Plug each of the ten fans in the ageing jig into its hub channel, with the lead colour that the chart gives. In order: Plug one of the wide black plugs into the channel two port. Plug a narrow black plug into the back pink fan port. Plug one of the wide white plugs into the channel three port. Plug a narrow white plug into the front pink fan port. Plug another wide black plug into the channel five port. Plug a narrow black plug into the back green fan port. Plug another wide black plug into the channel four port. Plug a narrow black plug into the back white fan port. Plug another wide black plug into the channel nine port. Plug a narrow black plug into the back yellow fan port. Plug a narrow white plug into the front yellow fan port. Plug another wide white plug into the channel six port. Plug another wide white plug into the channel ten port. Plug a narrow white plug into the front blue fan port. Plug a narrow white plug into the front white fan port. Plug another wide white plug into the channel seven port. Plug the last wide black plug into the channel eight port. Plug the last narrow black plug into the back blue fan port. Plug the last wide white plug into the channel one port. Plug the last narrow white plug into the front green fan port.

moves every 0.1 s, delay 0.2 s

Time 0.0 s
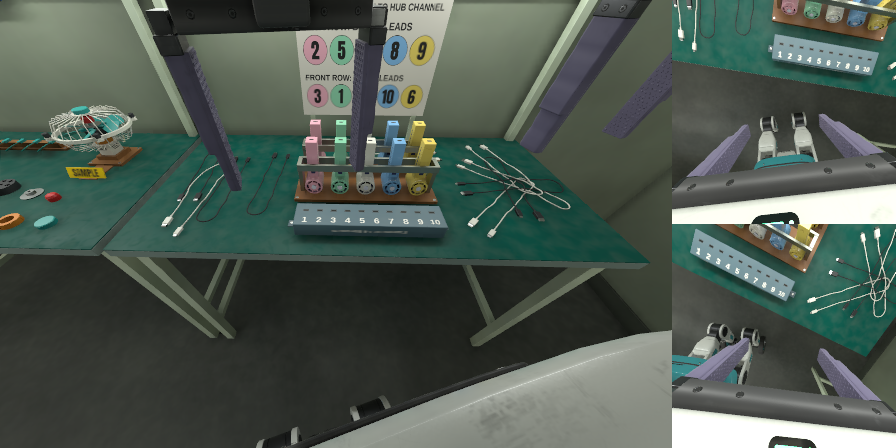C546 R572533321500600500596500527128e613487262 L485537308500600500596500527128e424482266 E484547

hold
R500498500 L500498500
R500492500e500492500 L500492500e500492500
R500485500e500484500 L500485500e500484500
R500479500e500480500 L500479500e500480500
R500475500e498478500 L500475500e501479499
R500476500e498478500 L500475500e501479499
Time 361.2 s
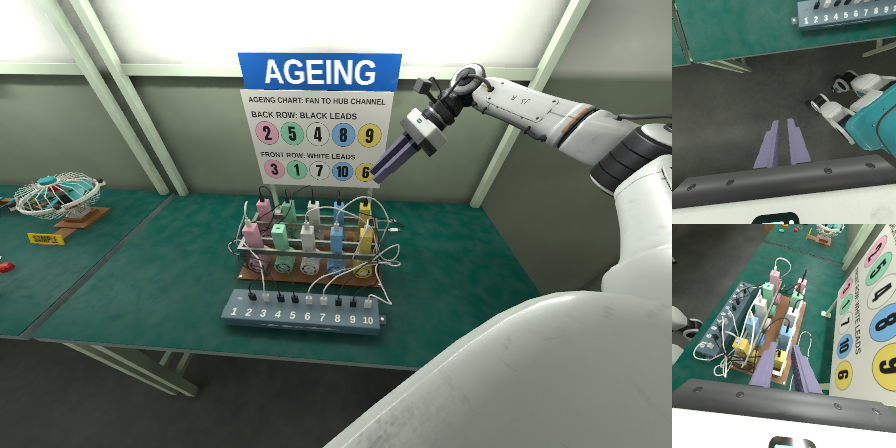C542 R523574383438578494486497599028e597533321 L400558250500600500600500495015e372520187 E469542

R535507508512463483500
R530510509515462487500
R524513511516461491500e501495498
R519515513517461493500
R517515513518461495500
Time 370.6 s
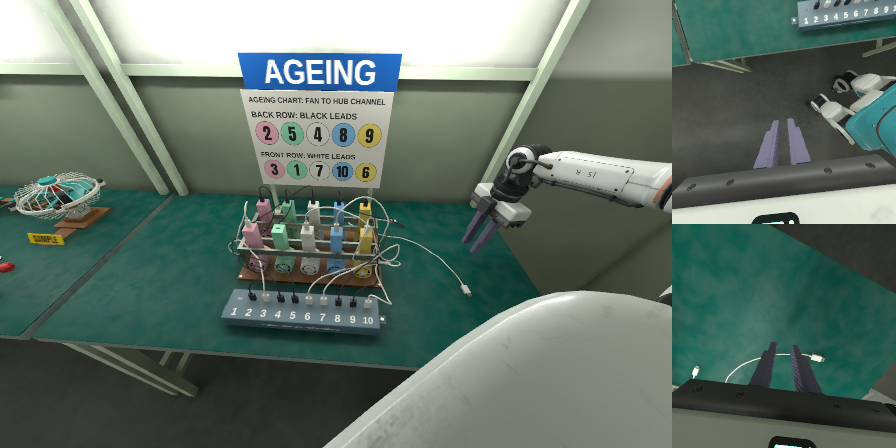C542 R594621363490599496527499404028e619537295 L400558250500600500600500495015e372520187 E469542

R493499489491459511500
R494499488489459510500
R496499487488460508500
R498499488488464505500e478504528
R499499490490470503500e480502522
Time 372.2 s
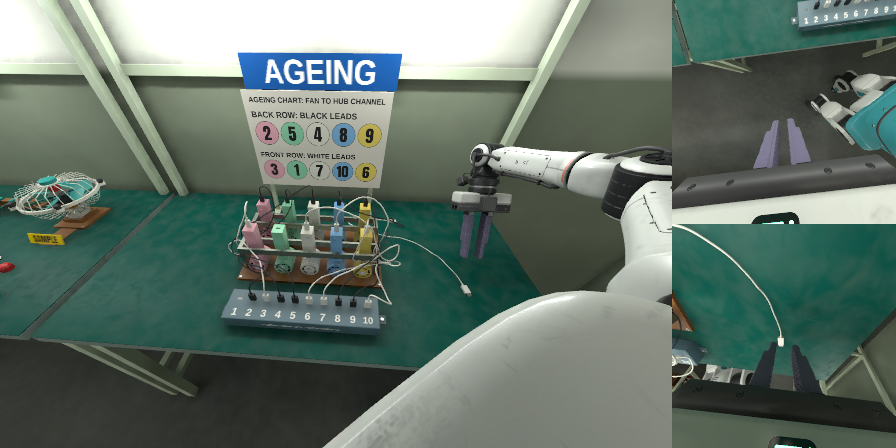C542 R590621352497586450600501495028e603541315 L400558250500600500600500495015e372520186 E469542

R495526475500494500500
R496524483500496500500
R498520490500498500500
R499516495
R500510498
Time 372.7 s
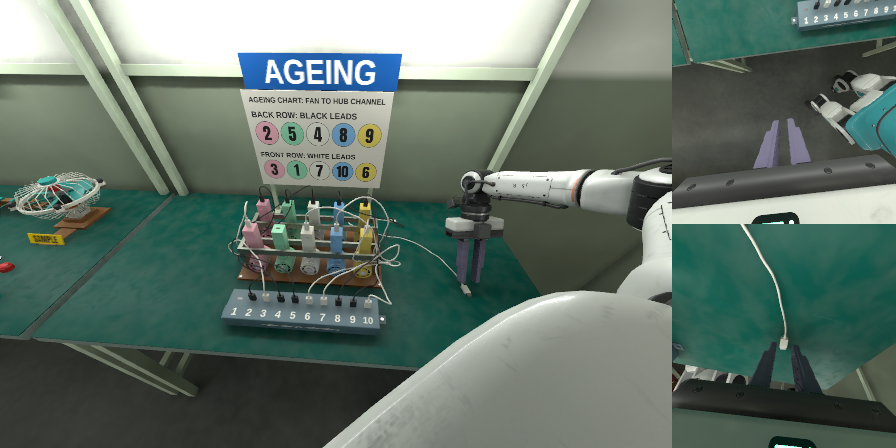C542 R587634341503587450600500506028e608542311 L400558250500600500600500495015e372520187 E469542

R501505500
R500503500
hold
hold
R500501500500500500472
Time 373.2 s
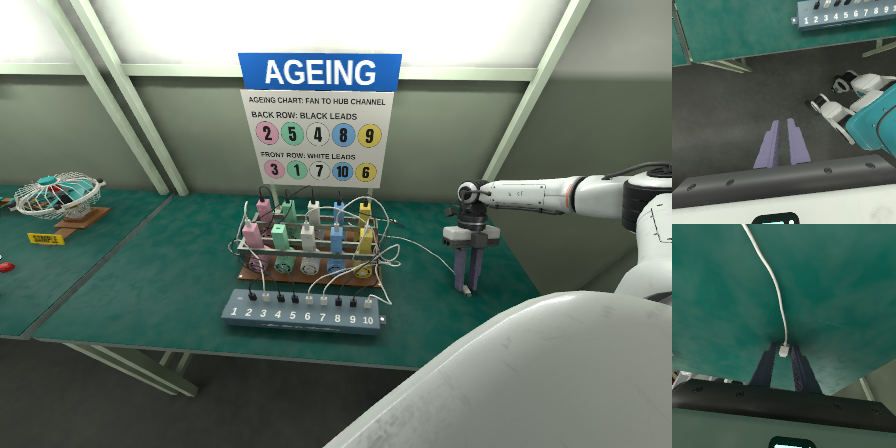C542 R587638339503587450600500506027e607543312 L400558250500600500600500495015e372520187 E469542

hold
hold
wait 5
R502496500
R504489501
R508476505503501500500
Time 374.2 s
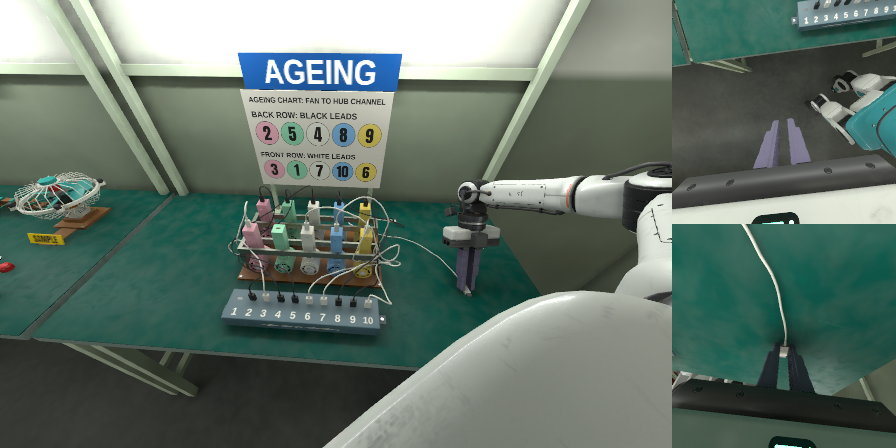C542 R587638339503587450600500506015e607543311 L400558250500600500600500495015e372520187 E469542

R513464509506502500500
R521453515510505500500
R527445520514507499500
R530441523517509498500
R532440525519510498500e517499471
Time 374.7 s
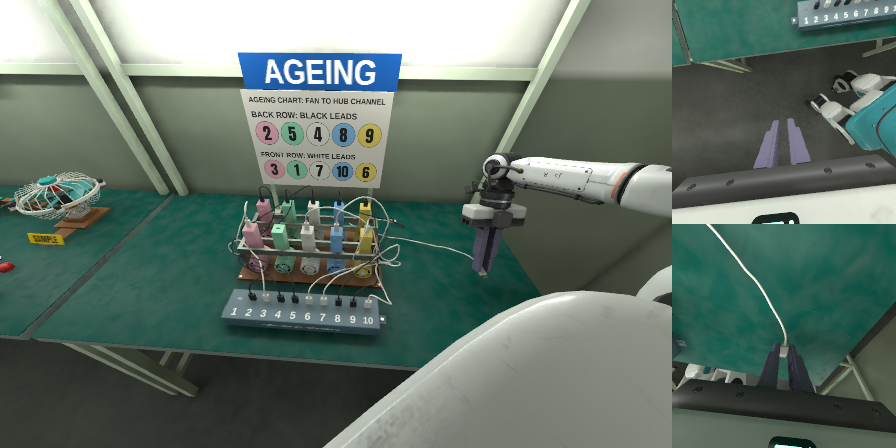C542 R595620345501592462600499501015e614538303 L400558250500600500600500495015e372520186 E469542

R534440526520510498500e513502475
R535439525521509497500e507503481
R536439522521509496500e506503485
R537440520520510495500e506500488
R539441517520510493500e504492488 Le500500500
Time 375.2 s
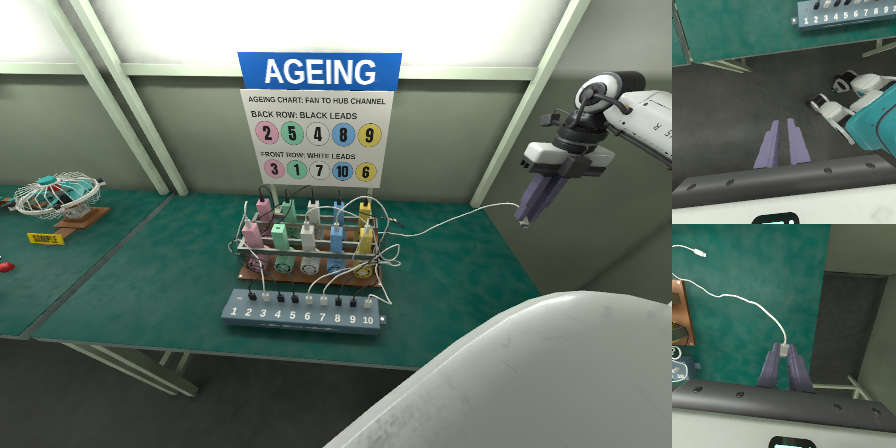C542 R613586358501600499598499482015e622537288 L400558250500600500600500495015e372520187 E469542

R540442515520510492500e505485485 Le500500499
R540441514521510491500e504480483
R540440514521509491500e503482485
R538441514521509491500e502488489
R536446513519509492500e501492494
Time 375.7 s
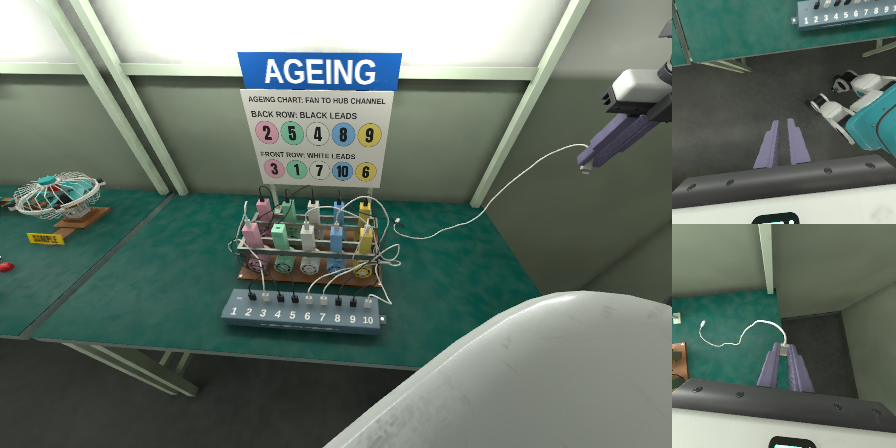C542 R635552366517592535593497463015e625532280 L400557250500600500600500495015e372519187 E469542

R527461509514508494500e500497499
R514479505508505497500e499500502
R496505499499502501500
R481529492490499505500e501497495
R470545487484497509500e501494494
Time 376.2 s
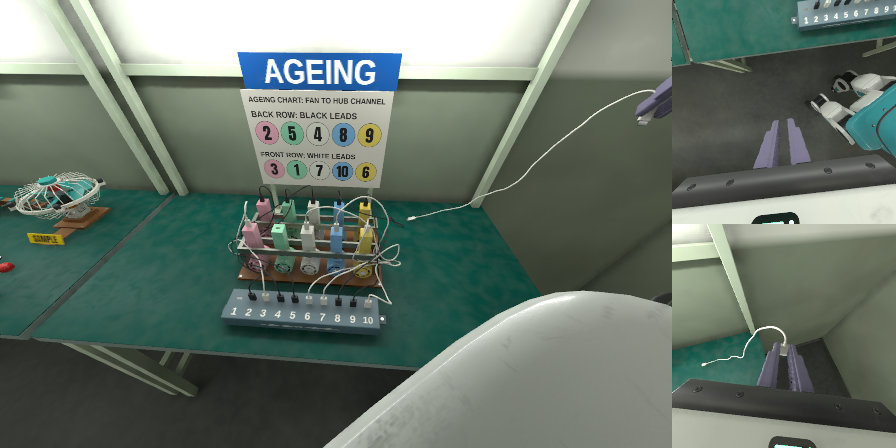C542 R649532370531579553587499450015e625528278 L400557250500600500600500495015e372519186 E469542

R464555483480496511500e500499499
R462558482479495511500e499504505
R461556482479495511500
R462554478479495511500
R464552473479496510500
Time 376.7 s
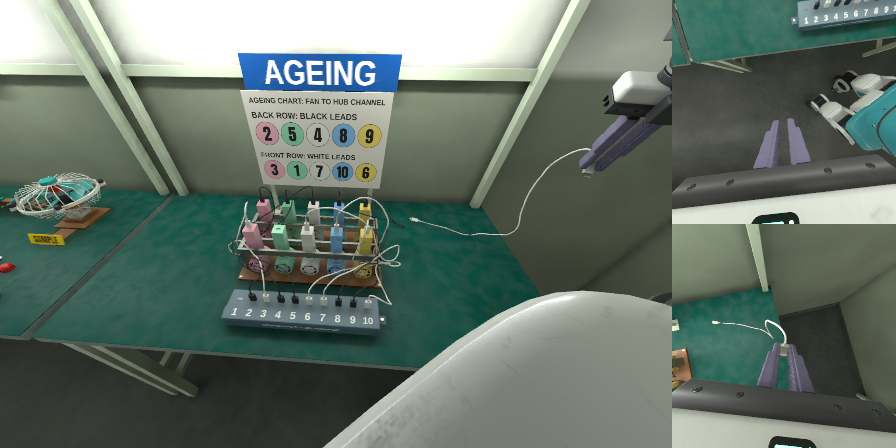C542 R631560362514596526590498456015e625528277 L400558250500600500600500495015e372520186 E469542

R466550468479497510500
R467548466478497509500
R468547464478497509500e497505511
R469546464479497509500e497506511
R471540467482497508500e497505511
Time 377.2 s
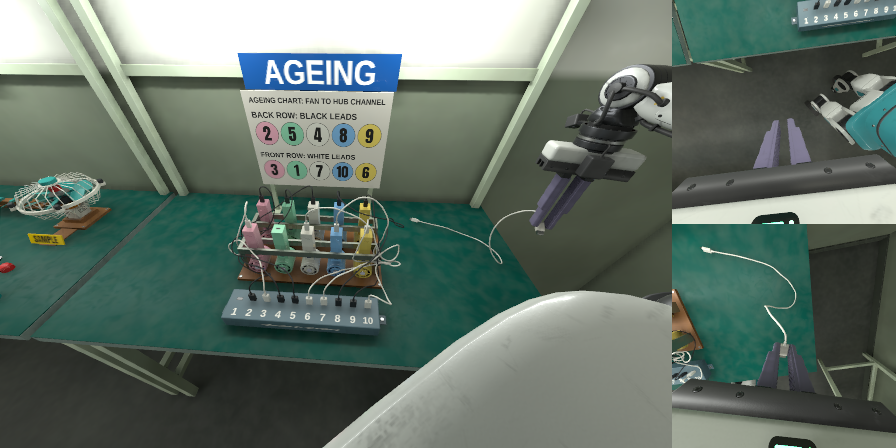C542 R611588346496599485593499464015e624528281 L400558250500600500600500495015e372520186 E469542

R475534471484498506500
R483525479488499504500
R490515488493499503500
R495507495
hold
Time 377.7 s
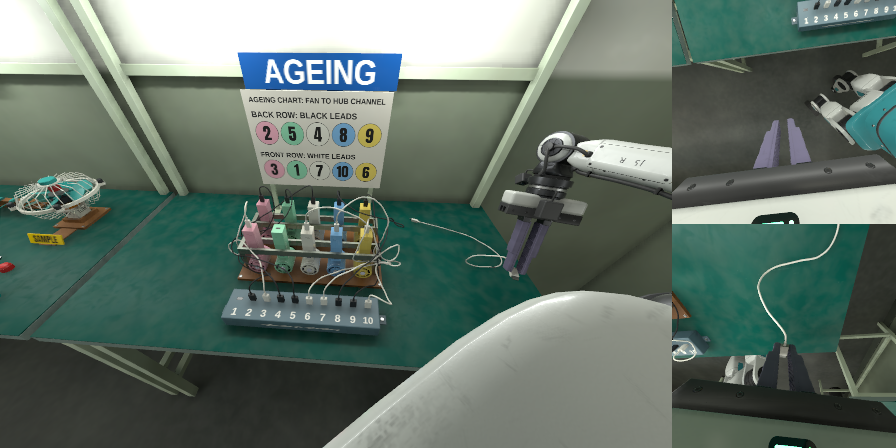C542 R598607330486589456595499468015e622531287 L400558250500600500600500495015e372520186 E469542

R500499500
hold
hold
hold
hold
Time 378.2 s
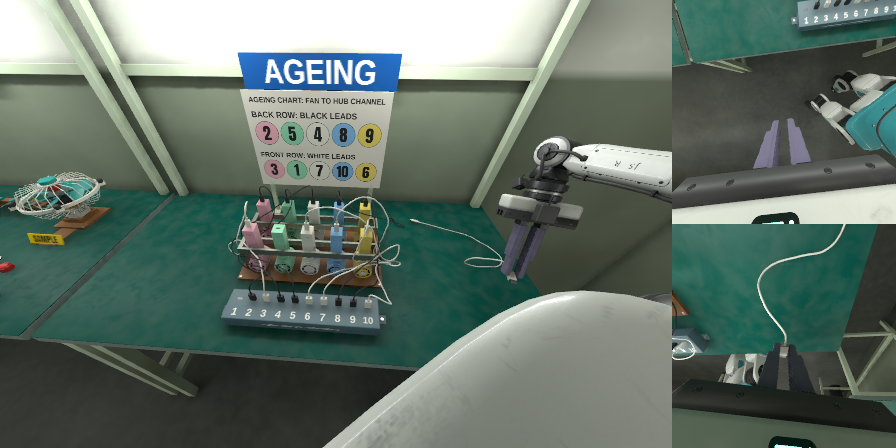C542 R598608329485588455595500468015e622531288 L400558250500600500600500495015e372520186 E469542

hold
hold
hold
hold
hold
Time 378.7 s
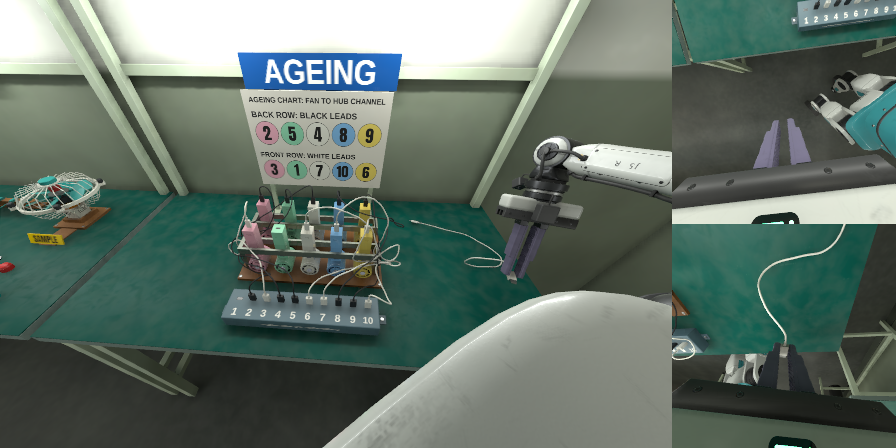C542 R598608329485588455595500468015e622531288 L400558250500600500600500495015e372520186 E469542

hold
hold
hold
hold
hold
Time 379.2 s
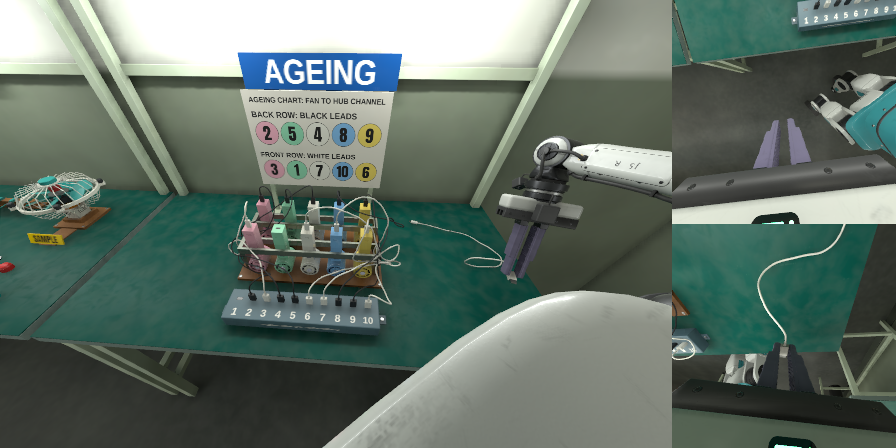C542 R598608329485588455595500468015e622531288 L400558250500600500600500495015e372520186 E469542

hold
hold
hold
B499500501
B491500508
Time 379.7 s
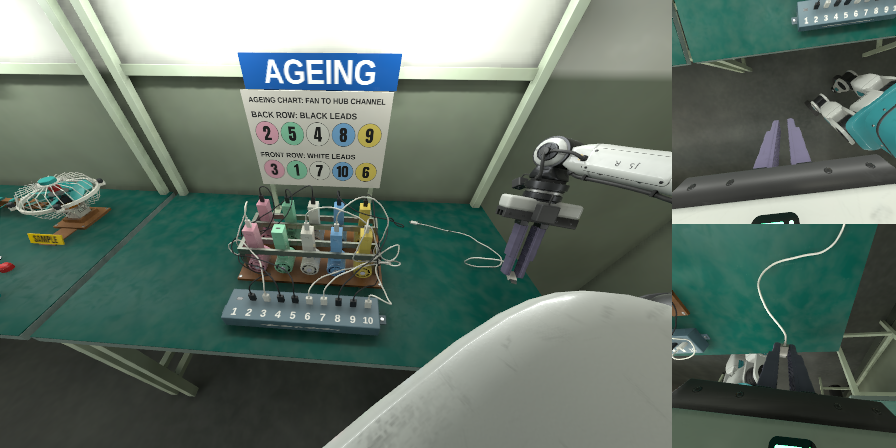C542 R598608329485588455595500468015e622531288 L400558250500600500600500495015e372520186 E469542

B477500523
R500500499 B463499537
R500499498 L501499496 B458498542
B463499537
B476499524
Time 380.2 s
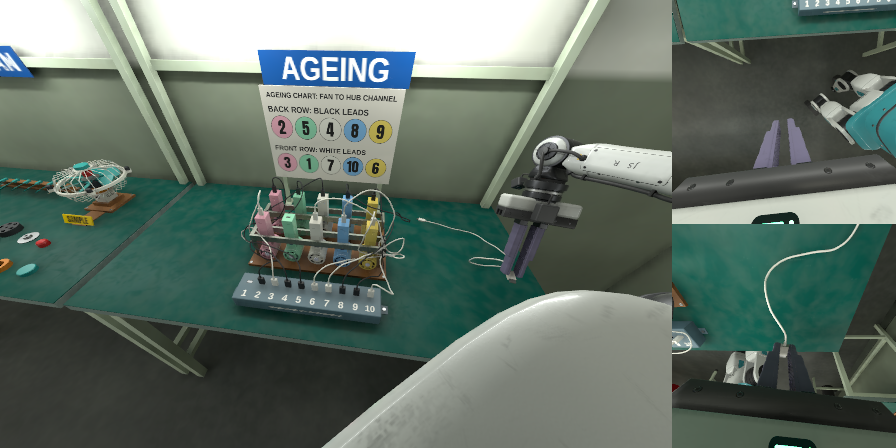C542 R598608330485588455595500468015e622531288 L400558250500600500600500495015e370519191 E469542

hold
R500501501 L499501503
hold
L500500500
hold
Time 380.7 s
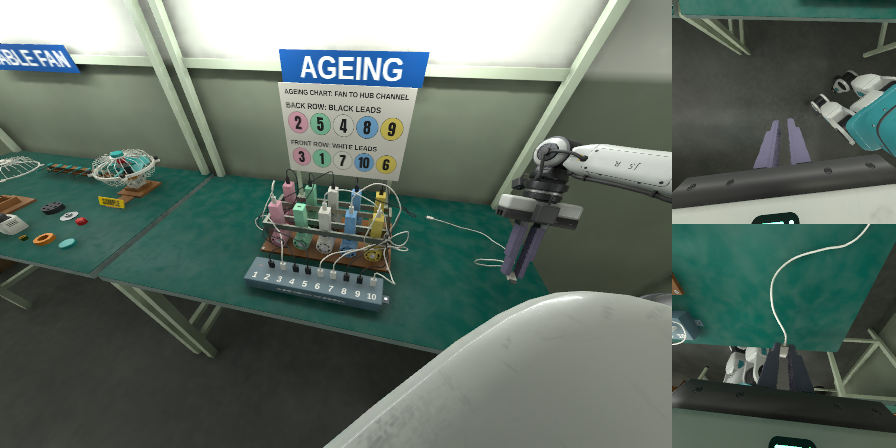C542 R598608329485588455595500468015e622531287 L400558250500600500600500495015e372520186 E469542

hold
hold
R495503496500502500500
R489507492500506500500
R481513485499510501500
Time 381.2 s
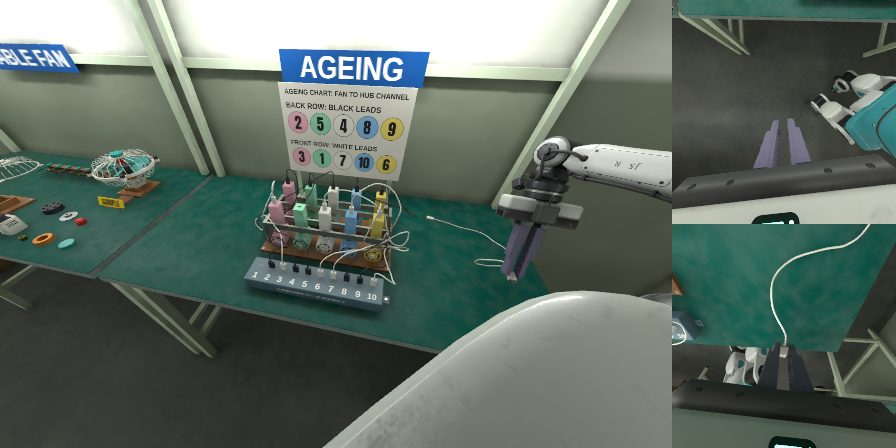C542 R597608329485588455595500467015e622531288 L400558250500600500600500495015e372520186 E469542

R473519479498514501500
R465523474499518501500
R458524472499520502500
R453521474499520502500
R450518478499519502500e502500493
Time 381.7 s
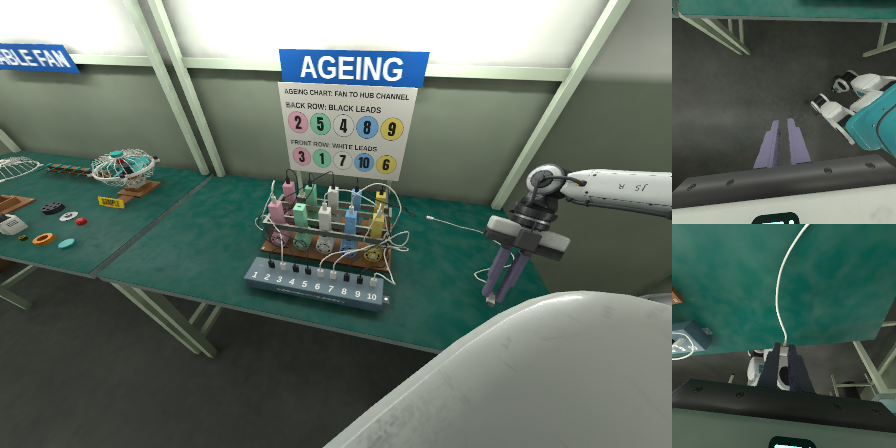C542 R583618318474587459583499445015e624528282 L400558250500600500600500495015e372520186 E469542

R447515481499518502500
R445513484499518502500
R444511487499516501500
R443508492500514501500
R442506498501513500500
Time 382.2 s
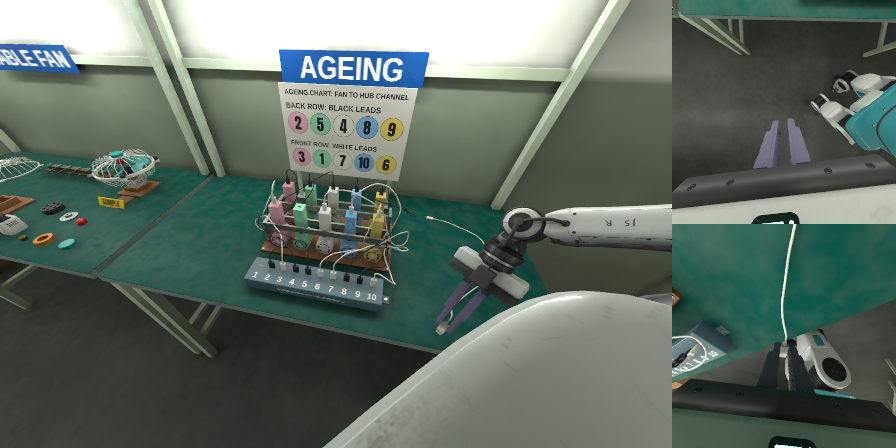C542 R554627307459586469559499419015e624528281 L400558250500600500600500495015e372520187 E469542

R441504503501511499500
R440502507501510498500
R440500509502509497500
R441498510503506495500
R441497512505503492500e450528553
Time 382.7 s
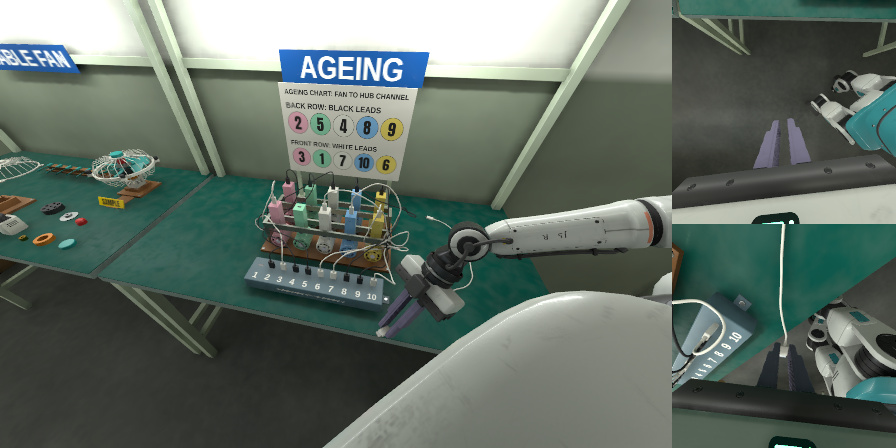C542 R521630308455587479540499409015e617537298 L400558250500600500600500495015e372520186 E469542

R443495514507498487500
R446491515509494483500
R449489515511490481500
R452487516514487480500
R454486516515486479500
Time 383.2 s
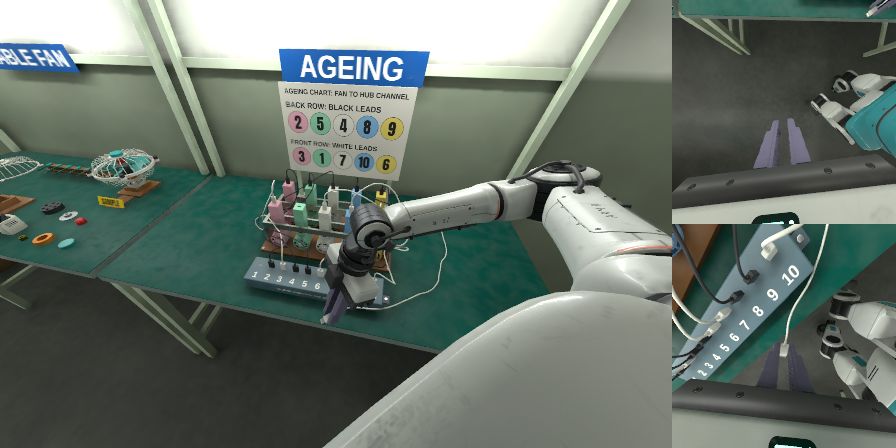C542 R490627315477597490543500410015e584550327 L400558250500600500600500495015e372519186 E469542

R454483518519483477500
R454481520522480476500
R455480522525478476500
R458482523527476477500e414473461
R461485527529475479500e431478456
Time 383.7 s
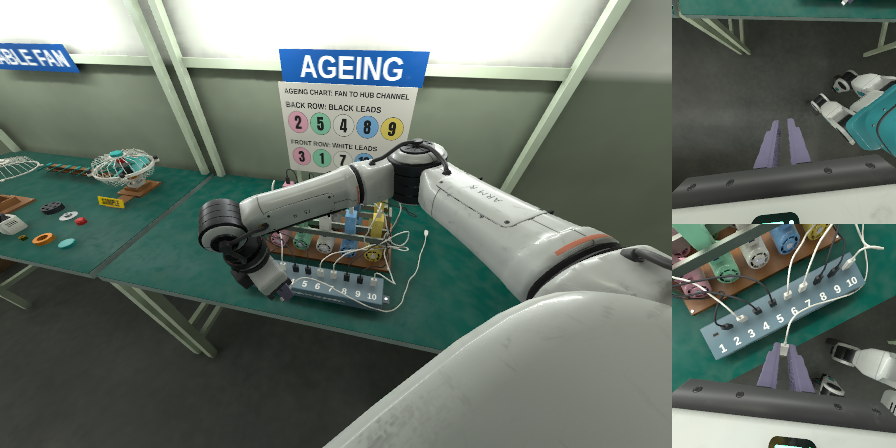C542 R464617326519595524571503429015e528544333 L400558250500600500600500495015e372519187 E469542

R465489532529474482500e449491459
R471497535526476486500e469505471 Le500500499
R478506535522479490500e485514483
R485515530515485494500e493520491
R491520524509490497500e499522497
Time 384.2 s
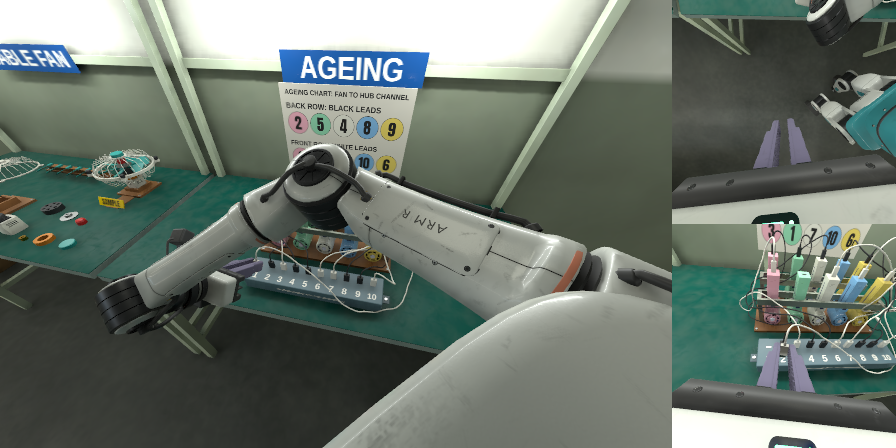C542 R445612342526559576595501467015e493537312 L400558250500600500600500495015e372519187 E469542

R496522517e501520499
R499520510501498499500e504520500
R500514505e505516501
R501508502e503509501
Re502502501
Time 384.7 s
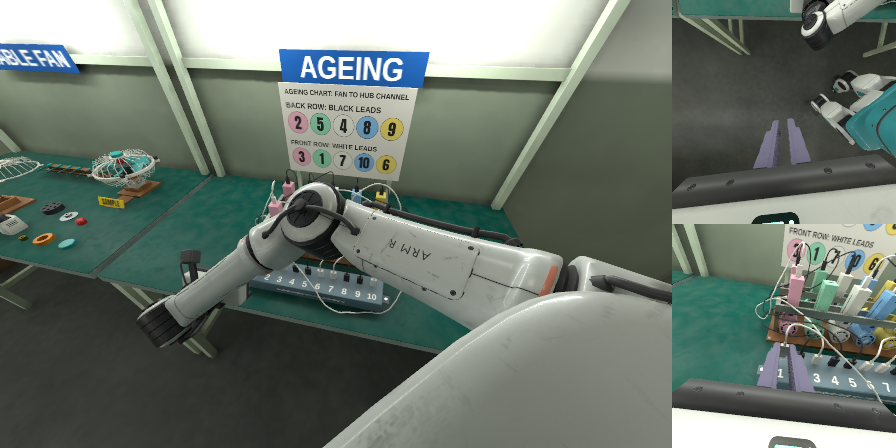C542 R441621352518548586598500479015e491548308 L400558250500600500600500495015e372519186 E469542

R501502500
hold
hold
R500502502
R501505503
